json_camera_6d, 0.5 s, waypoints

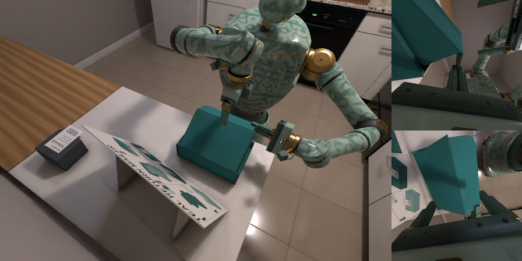R 117 -64 654, -3 66 75, 50 -64 59, 104. L 213 -16 716, -79 -43 44, 22 -87 -45, 2. Base. Camera 1469, 1 -65 -76
{"right": {"position": [0.117, -0.064, 0.654], "rotation": [-0.866, -0.392, 0.309, 0.499, -0.639, 0.585], "gripper": 0.104}, "left": {"position": [0.213, -0.016, 0.716], "rotation": [-0.578, 0.256, -0.775, 0.218, -0.867, -0.448], "gripper": 0.002}, "base": [0.000, 0.000, 0.000]}

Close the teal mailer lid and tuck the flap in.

{"right": {"position": [0.116, -0.056, 0.663], "rotation": [-0.867, -0.391, 0.311, 0.498, -0.643, 0.582], "gripper": 0.104}, "left": {"position": [0.210, -0.019, 0.703], "rotation": [-0.575, 0.250, -0.780, 0.224, -0.868, -0.443], "gripper": 0.000}, "base": [0.000, 0.000, 0.000]}
